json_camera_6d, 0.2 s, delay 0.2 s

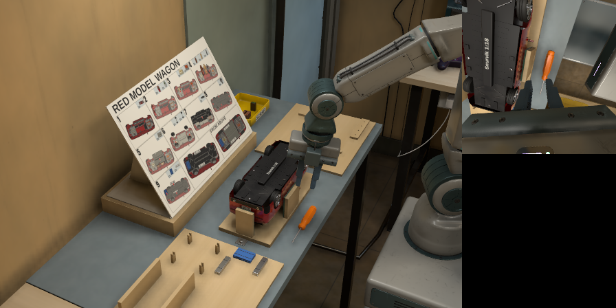R 174 64 1424, -11 80 59, 98 19 -8, 23. Camera 983, -2 -82 -57
{"arm": {"position": [0.174, 0.064, 1.424], "rotation": [0.176, -0.564, 0.807, 0.978, 0.192, -0.079], "gripper": 0.023}}

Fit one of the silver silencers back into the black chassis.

{"arm": {"position": [0.120, 0.077, 1.378], "rotation": [-0.575, -0.460, 0.676, 0.816, -0.259, 0.517], "gripper": 0.023}}
